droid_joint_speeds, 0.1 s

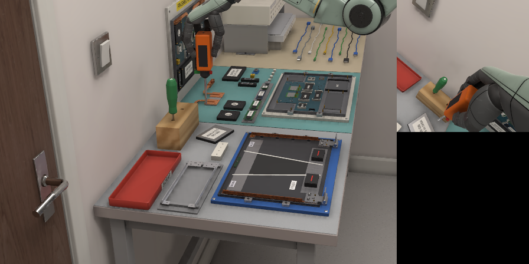R joints 40 35 77 13 -76 -21, 661 -406 246, 1 -1 -100, 95 -32 1, 35, tips 20 29 149, 31 83 150, 9 83 150, -14 52 67. Torso joints 841. Base. Camera 883 1237 753, -11 -90 -42, -99 14 -5

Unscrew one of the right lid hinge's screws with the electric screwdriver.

[0.15, -0.50, 0.82, 0.25, -0.42, -0.38, 0.82, 0.000, 0.000, 0.000, 0.000, 0.000, 0.000, 0.000, 0.000, 0.000, 0.000, 0.000, 0.000, 0.000, 0.000, 0.000, 0.00]
